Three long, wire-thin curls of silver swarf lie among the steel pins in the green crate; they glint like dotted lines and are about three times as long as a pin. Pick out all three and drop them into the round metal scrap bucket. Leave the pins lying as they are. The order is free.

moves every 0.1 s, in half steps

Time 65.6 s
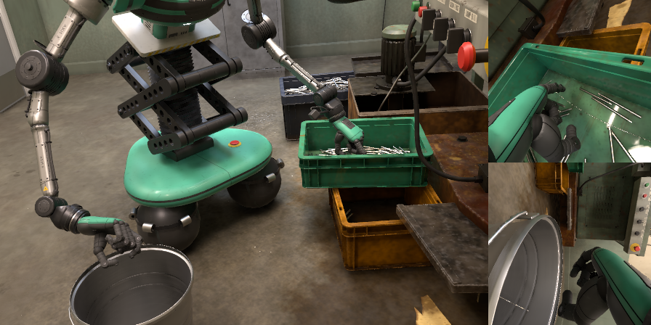C527 R416664461539559430592483536013t517528607i517567608m506543574r490540566l479539560e369570532 L567682596492600505422491561037t518468606i524376615m506457574r490460566l479461559e503585659

L501500498e437520443
Le441518439
L500500500e452514444
Le472506467
hold
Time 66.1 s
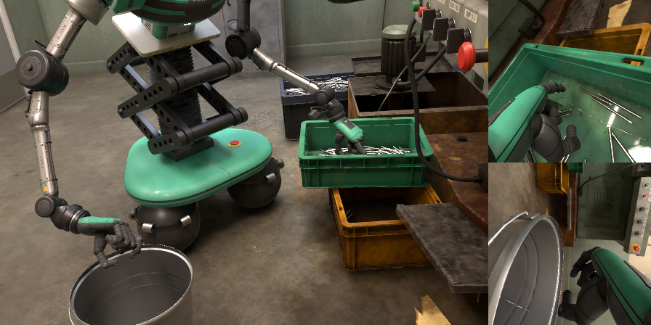C527 R416664461539560430592483536013t517528607i517567608m506543574r490540566l479539560e369570532 L567682596492600505422491562037t518468606i524376615m506457574r490460566l479461559e491589646

hold
hold
L501500498498508499500t500501500i496509505e517496520
L501500498498518499500t500499500i492533511e533494537
L504502501498526499500i493536503
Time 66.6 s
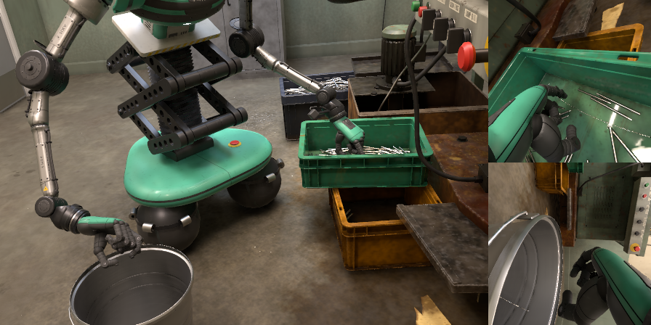C527 R416664462539559430592483536013t517528607i517567608m506543574r490540566l479539560e369570532 L567682595493600505427492568025t518468606i517398624m506457574r490460566l479461559e494589649

L506502499497530498500i496526496
L507502498497534498500i499514486
L504502498496534499500i501512487
L506502499496534499500t500504500i502511492
L506502499496536499500t499507500i501510497
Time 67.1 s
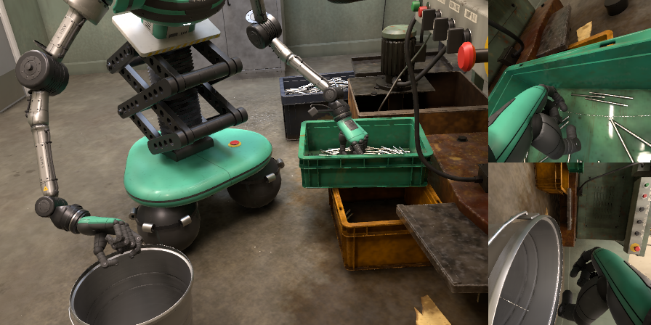C527 R416664462539559430592483536013t517528607i517567608m506543574r490540566l479539560e369570532 L569683595497600504452495587013t518469606i517427608m506457574r490460566l479461559e509585660

L506502499496536499500t499508500i501510500
L507502500496534499500t499504500i500502500
L507500500497534500500t501494498i501505498m500500498r500500498l500500499
L508500499498536499500t501496500i501504500m500499500r500500501l500501500
L507500498497534498500t501497501m500500501r500500501
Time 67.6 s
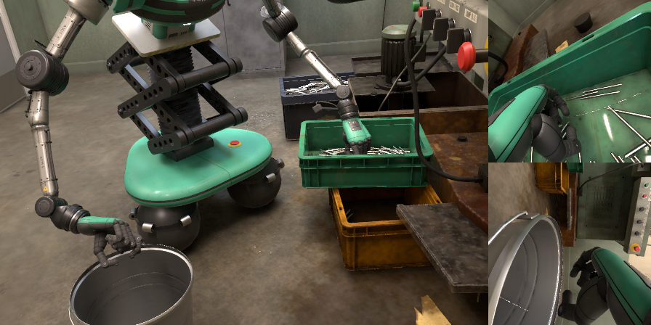C527 R416664462539559430592483536013t517528607i517567608m506543574r490540566l479539560e369570532 L571683595499600502482498598009t518470606i518436607m506456574r490460566l479461559e524580661

L507502498496532499500t500499501i500503501m500500501l500500501
L504502498496528499500t500498500
L504500498497522500500t500497500i500502500
L503500500500512500500t500496498i501506497m500500499r500500498l501500499
L501498498t500499500i500501500m500500501r500500499l501500500
